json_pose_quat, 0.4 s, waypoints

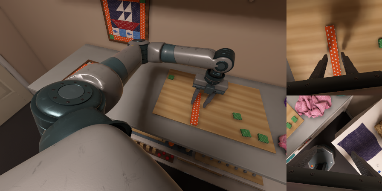R 452 -366 274, 0 0 -100, -32 -95 0, 128. L 568 193 51, 0 0 -100, 51 -86 -1, 49. Base. Head 52 50. Camera 102 60 581, 39 51 -77, 79 -61 0
{"right": {"position": [0.452, -0.366, 0.274], "rotation": [0.001, -0.986, 0.164, -0.001], "gripper": 0.128}, "left": {"position": [0.568, 0.193, 0.051], "rotation": [0.002, -0.964, -0.264, 0.002], "gripper": 0.049}, "base": [0.000, 0.000, 0.000], "head": [0.911, 0.873]}

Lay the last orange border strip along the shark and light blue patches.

{"left": {"position": [0.567, 0.194, 0.027], "rotation": [0.002, -0.963, -0.268, 0.002]}, "head": [0.910, 0.873]}
